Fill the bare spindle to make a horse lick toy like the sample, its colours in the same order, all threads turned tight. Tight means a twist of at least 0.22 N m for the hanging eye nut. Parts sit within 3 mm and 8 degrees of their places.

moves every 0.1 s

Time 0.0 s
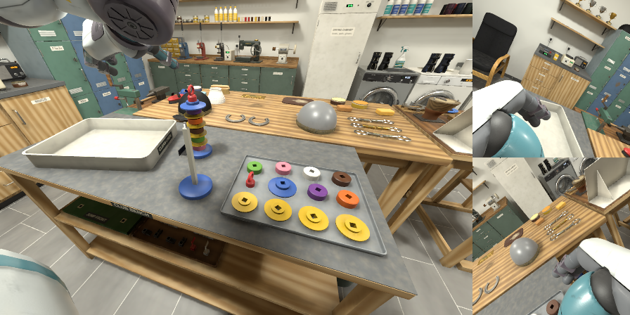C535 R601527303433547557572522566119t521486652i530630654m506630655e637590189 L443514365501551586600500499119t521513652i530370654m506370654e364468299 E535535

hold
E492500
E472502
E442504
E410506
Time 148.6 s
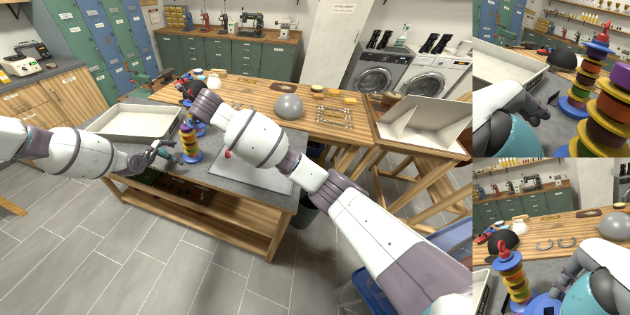C545 R458602413444575536554500584026t523525653i522588655m509556579e568607320 L422653417566564539544510411119t521514652i530370654m506370654e364537308 E498545

R500497500e498506506 L500498501e496500500
Re498511508 Le494502501
Re497512510 L500497501e493500500
Re497514512 Le492501499
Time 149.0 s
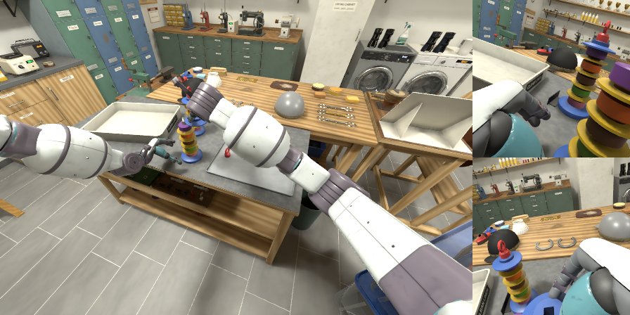C545 R458596409444575535553500585026t523525653i522588655m509556579e567605319 L422648412566564539544510411119t521514652i530370654m506370654e362532304 E498545

Re496515512 Le492503498
Re496516512 L500499500e492504498
R500497500e495514511 Le493503498
Re495514510 L500500500e494505498
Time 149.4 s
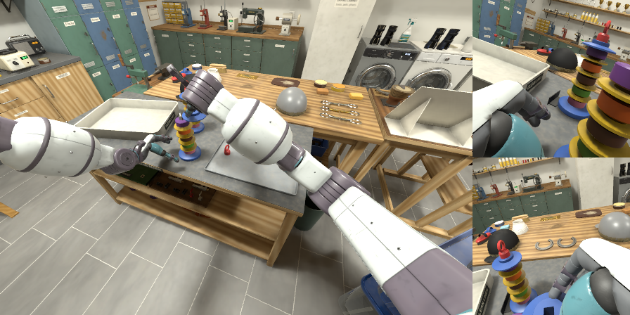C545 R459587404444575535553500585026t523525653i522588655m509556579e566603319 L422639407566564539544510411119t521514652i530370654m506370654e359525299 E498545

R500500500e496511509 Le495504497
Re497508507 L500501500e496504498
R500500500e497506505 Le498503499
R500501500e498504503 L500501500
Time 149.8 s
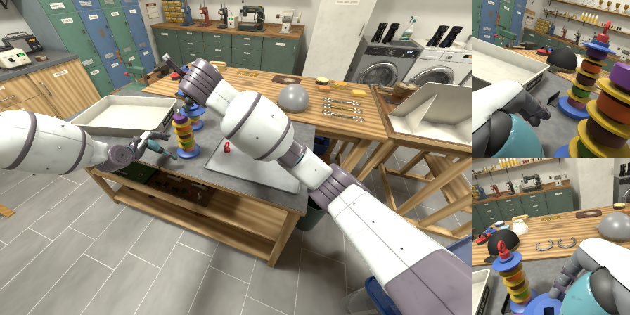C545 R459580401444575535553500585026t523525653i522588655m509556579e565600319 L422632404566564539544510411119t521514652i530370654m506370654e358519295 E498545

hold
R500500500
hold
hold
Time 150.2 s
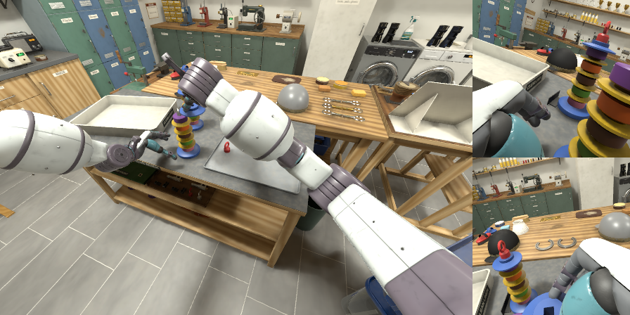C545 R459580401444575535553500585026t523525653i522588655m509556579e564601319 L422632404566564539544510411119t521514652i530370654m506370654e358519295 E498545

hold
L507503503
L515505506
L519506507
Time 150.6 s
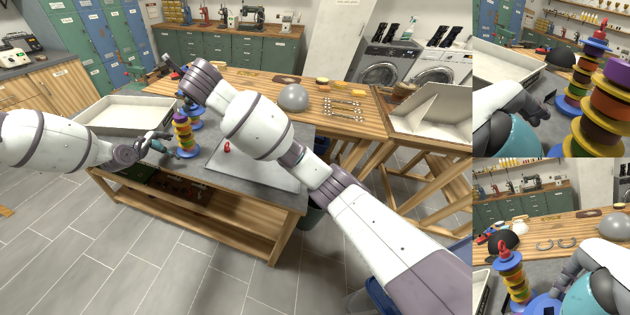C545 R459580401444575536553500585026t523525653i522588655m509556579e565601319 L426633406566564539544510411119t521514652i530370654m506370654e360519297 E498545

L518505508
L517505507
L515505506
L513504505
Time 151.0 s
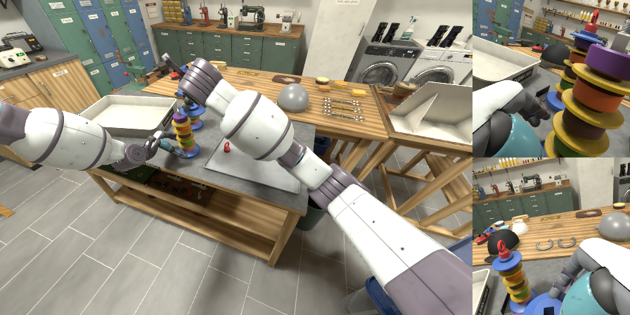C545 R459580401444575535553500585026t523525653i522588655m509556579e565601319 L433635409566564539544510411119t521514652i530370654m506370654e366520303 E498545

L512503505
L512502505
L511502505
L511503506
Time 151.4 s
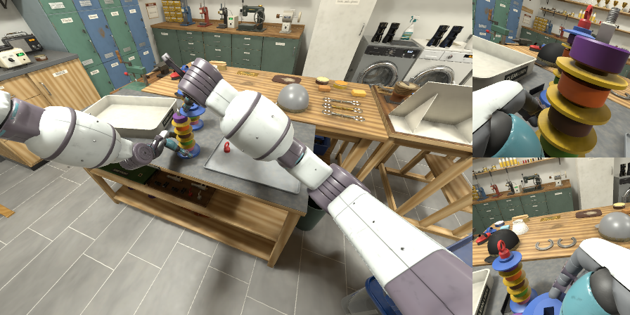C545 R459580401444575535553500585026t523525653i522588655m509556579e564601319 L438636411566564539544510411119t521514652i530370654m506370654e370520306 E498545

L509503505
L505502503
hold
hold
hold
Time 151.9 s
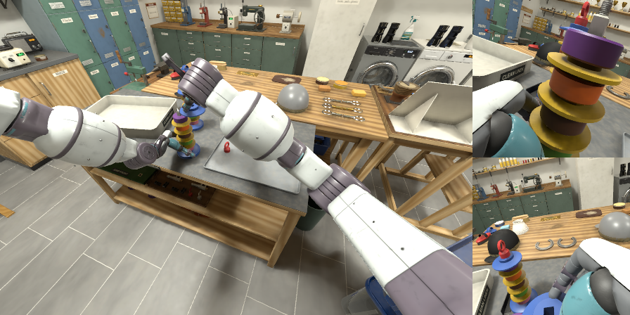C545 R459580401444575535553500585026t523525653i522588655m509556579e565601319 L440637412566564539544510411119t521514652i530370654m506370654e373521308 E498545

Rt502511498
hold
L500501499
hold
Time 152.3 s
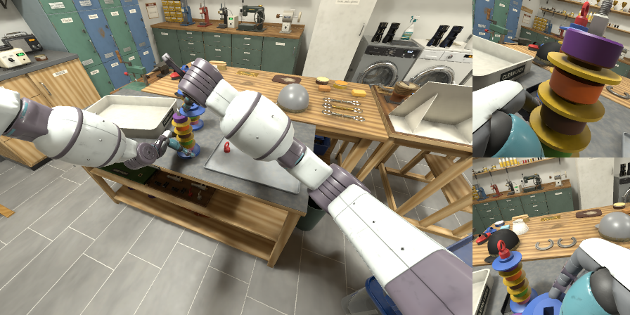C545 R459580401444575535553500585026t524525653i522588655m509556579e565601319 L440637412566564539544510411119t521514652i530370654m506370654e373521308 E498545

L500500499
hold
hold
R492500505
R483501511
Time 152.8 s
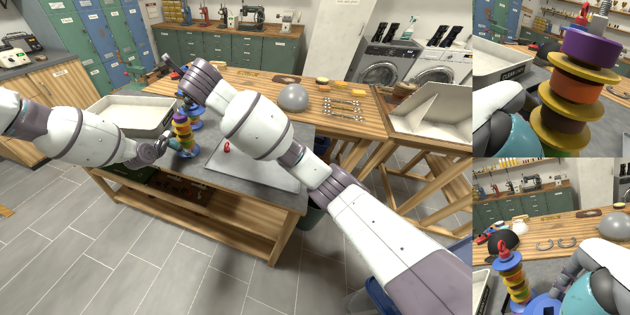C545 R458580401444575535553500585026t524525653i522588655m509556579e563600319 L440637411566564539544510411119t521514652i530370654m506370654e373521308 E498545

R476501514
R474501515
R475501514e479490506
R478500513501500500500
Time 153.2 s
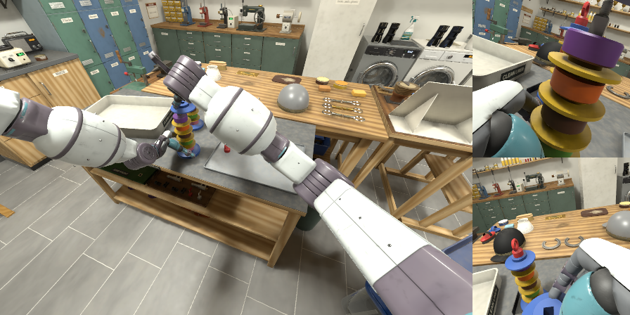C545 R447581408444575535553500585026t524525653i522588655m509556579e554597322 L440637411566564539544510411119t521514652i530370654m506370654e373521308 E498545

R484499510
R489502506
R494504504
R497507502
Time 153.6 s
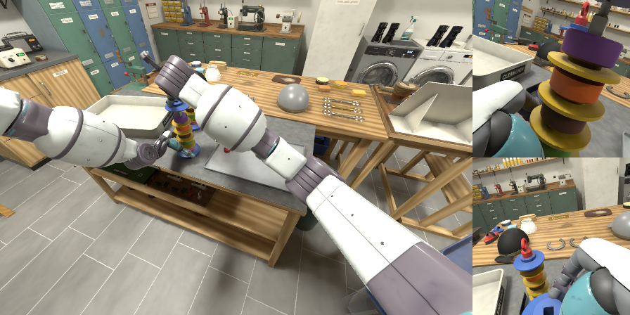C545 R442582411444575535553500585026t524525653i522588655m509556579e549596323 L440637412566564539544510411119t521514652i530370654m506370654e373521308 E498545

R499509500
R500510500
R501510500
R500510500
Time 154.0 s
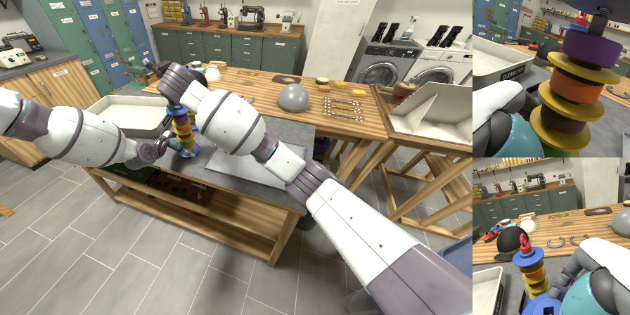C545 R442586412444575536553499585026t524525653i522588655m509556579e549598322 L440637412566564539544510411119t521514652i530370654m506370654e373521308 E498545

R500510500
R500510500
R500511500e504503499
R500510500
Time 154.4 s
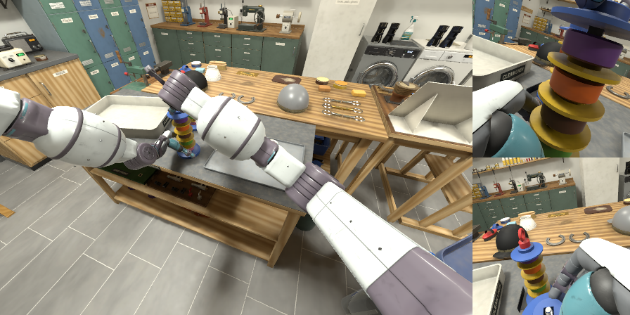C545 R441590412444575536553499585026t524525653i522588655m509556579e550600320 L440637412566564539544510411119t521514652i530370654m506370654e373521308 E498545

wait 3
R500501500
Rt500509499i501491498
Rt500503500i500497500
R500500499t500499500i500501500
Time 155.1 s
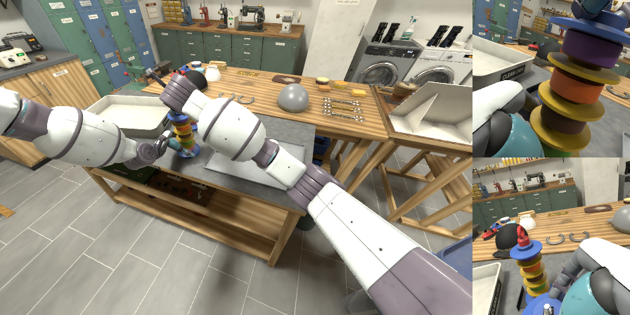C545 R442592412444575536553499585027t524524653i522588655m509556579e550600320 L440637411566564539544510411119t521514652i530370654m506370654e373521308 E498545

R501499499
R501498499t500499500i500501500
R503492499i500501500
R505485497t500497500i499503500
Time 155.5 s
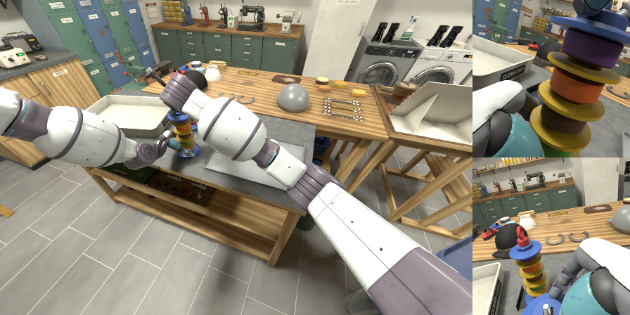C545 R442590411444575536553499585029t524523654i522590655m509556579e551600320 L440637411566564539544510411119t521514652i530370654m506370654e373521308 E498545

R507480496t499494500i499508500m500499504
R509480494t498494500i499508500m500500507
R513476492t498497500m500500507e510491505
R517474490m500500507e513489505
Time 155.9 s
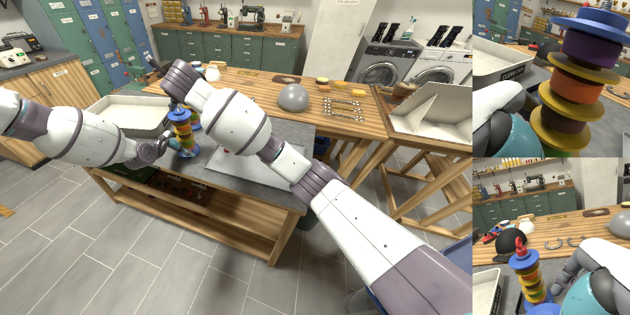C545 R445583409444575536553499585038t523518654i521597655m509555584e553597322 L440637411566564539544510411119t521514652i530370654m506370654e373521308 E498545

R516476491m500499506
R512483493m500499506
R506492496t499500500
hold
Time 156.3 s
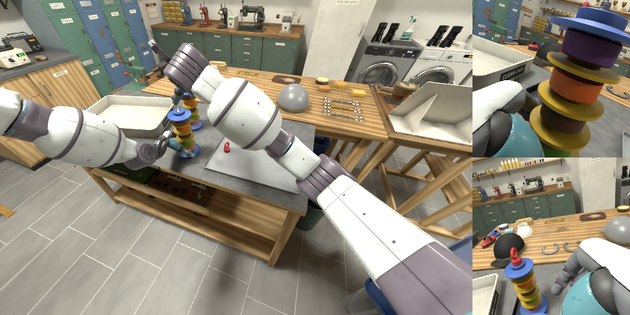C545 R451574406444575536553499585038t522517653i521598655m509554592e556595323 L440637412566564539544510411119t521514652i530370654m506370654e373521309 E498545

hold
hold
hold
Rt500497500i502505500m499500505
Rt500488501i505515501m498504525
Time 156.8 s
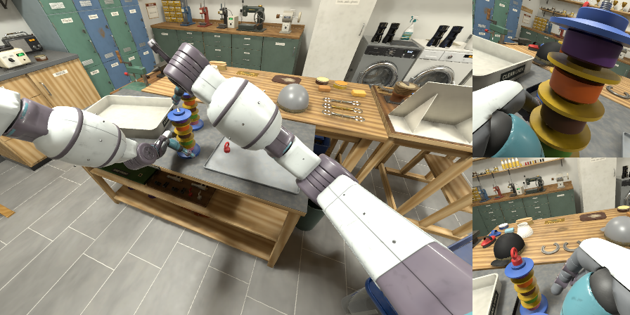C545 R451574406444575536553499585039t521517654i521599655m509554594e556595323 L440637412566564539544510411119t521514652i530370654m506370654e373521308 E498545

Rt500480501i507521501m498531551
Rt501477500i510524499m500559553
Rt500481497i507513498m502569534
Rt500488497i505509498
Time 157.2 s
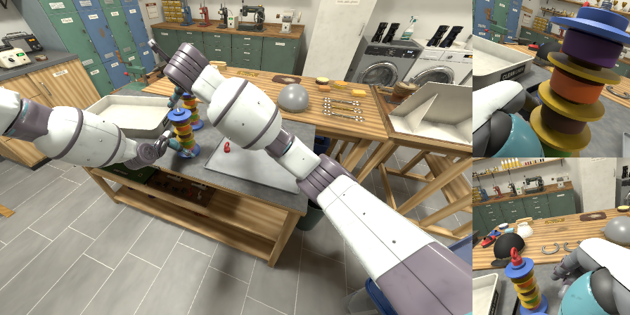C545 R451574406444575536553499585104t522492654i531625655m508607654e556595323 L440637412566564539544510411119t521514652i530370654m506370654e373521308 E498545

Rt500494498m501523501
hold
hold
R507508503500495496500t500508502i500495501m500496500 Lt500497501i500503501m500503500
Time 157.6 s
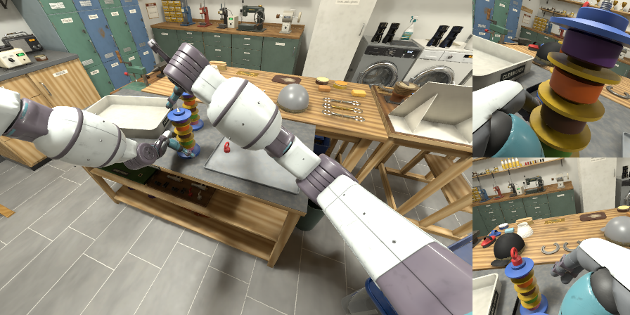C545 R451574406444575536553499585119t521486652i533630654m509630655e556595323 L440637412566564539544510411119t521514652i530370654m506370654e373521308 E498545

R513517506500490492500t500511502i500492501m500492500 Lt500494501i500506501m500507500
R519524508500486491500t500514501i500490500m500490499 Lt500491501i500509501m500510500
R520525508500485490500t500512500i501490500m500489500e532498497 Lt500490500i500510500m500511500
R521526508500485489500t500510500i501490500m500489500 Lt500490500i500510500m500511500
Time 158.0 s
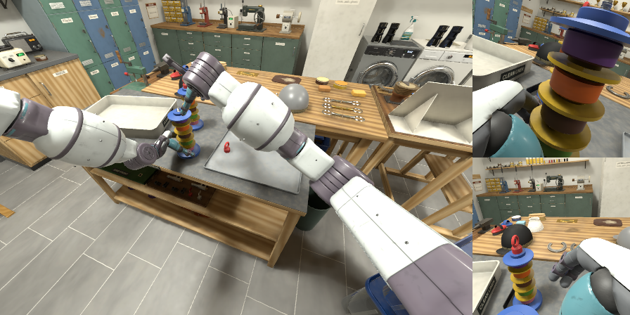C545 R457582408448581528539494592100t522499654i533619655m509621654e567595322 L440637412566564539544510411107t522506653i530379655m506378654e373521308 E498545

R520526508500485489500t500509500i500490500m500489500 Lt500498500i500501500m500501500
R519527508499484489500t500510500i500489500m500489500 Lt500488501i500507501m500505500
R520526508499484490500t500505500i500489500m500489500 L500501500t500496500i500502500m500502500
R520526508500485490500t500503500i500496500m500495500 L500503500m500505500
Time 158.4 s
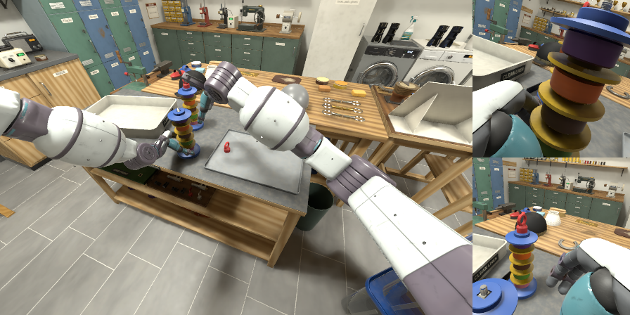C545 R467594411458590515513489599073t522512653i534604655m509605654e578593320 L440637412566564539544510411086t522494654i530388655m506386654e373521308 E498545

R520527507500485489500t500503500i500496500m500495500 L500505500i500501499
R519526507500485489500e519491499 L500506500t500493500i500503500m500503500
R519526508500485490500t500503500 L500507500t499500500i500499500m500501500
R519526508499484490500t500505500i500497500m500497500 L500509499t500501500i501500500
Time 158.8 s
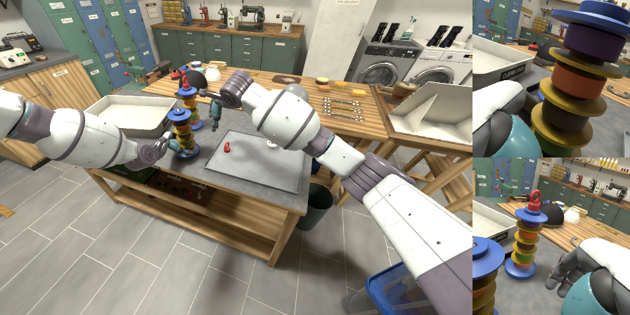C545 R476606413471595507489489599066t522514653i534601655m509600655e586590319 L440639412566564540544511411083t522492653i530389655m507388654e373523309 E498545

R519527508499484489500t499500500i500499500m501500500 L500510499i500500499
R519527508500485489500t500501500 L500512500t499503500i500501500m498502501
R519527508500485489500t500499500i500501500m500501500 L500512500m498503501
R519527508500485489500 L501514499
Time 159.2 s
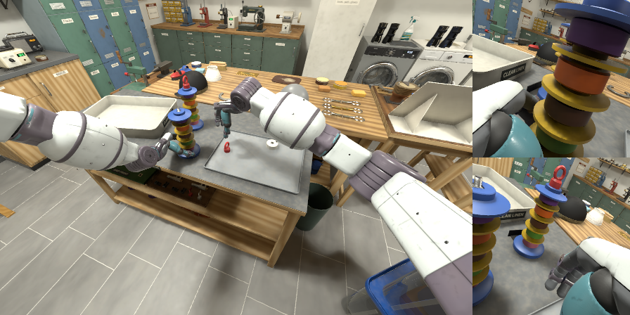C544 R485618416486599502464493593063t521516653i534599655m509600655e589588320 L440640412566564540544511411086t525495654i530389655m508387654e373524310 E498545

R518527509500485490500 L501516499t495502500m496503501
R515525508500487491500 L501518500t494502499m496503500
R512520507499490493500 L502520500t492503499
R506512505499495496500 L502520499t491502499m495503500
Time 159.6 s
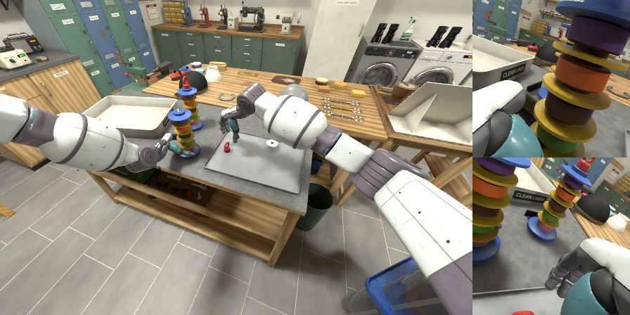C544 R492627419499600500447499585064t521516653i534600655m509600655e590587320 L439640413566563540543512411087t527495653i530389655m508387654e372526310 E498545

R502506504 L502520499t489502500m495504501
Lt488502500
R499502504500500500500 Lt487502500m494504502
R498503503t500502500i500498500m500498500 Lt486502499m494505502
